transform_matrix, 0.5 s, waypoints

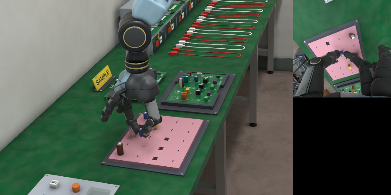R 552 399 72, 6 -1 -100, 98 -20 6, 8, tips 0 -17 176, 30 111 168, 0 15 179, -30 111 167. Camera -110 1329 736, 50 -74 -45, -85 -52 -9
matrix: 0.201 0.978 0.056 0.552 0.980 -0.201 -0.006 0.399 0.005 0.056 -0.998 0.072; gripper: 0.008; thumb: 0.000 -0.017 0.176; index: 0.030 0.111 0.168; middle: 0.000 0.015 0.179; ring: -0.030 0.111 0.167

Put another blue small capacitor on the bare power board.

matrix: -0.395 0.917 0.048 0.573 0.919 0.394 0.024 0.234 0.003 0.053 -0.999 0.074; gripper: 0.000; thumb: 0.000 -0.014 0.174; index: 0.030 0.111 0.167; middle: 0.000 0.009 0.177
